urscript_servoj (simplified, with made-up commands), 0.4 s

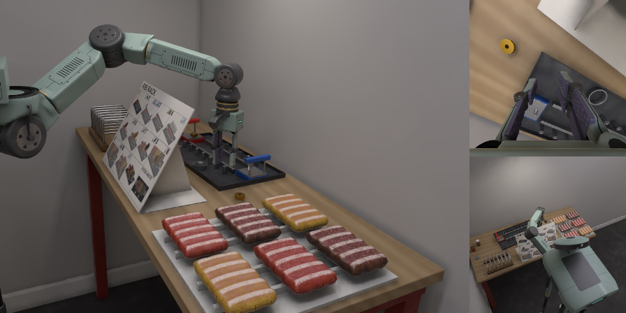R joints -36 124 107 87 53 78 103, 773 -64 76, -1 0 -100, -58 81 0, 37. Torso joints 613. Base. Camera 272 -1135 505, 42 84 -34, 90 -43 5
servoj([-0.6360, 2.1709, 1.8620, 1.5235, 0.9337, 1.3628, 1.7968])
rq_move(177)
set_torso([0.613])
set_base([0.000, 0.000, 0.0000])

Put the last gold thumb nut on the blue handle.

servoj([-0.5074, 2.1560, 1.9262, 1.5046, 0.9307, 1.3161, 1.4883])
rq_move(162)
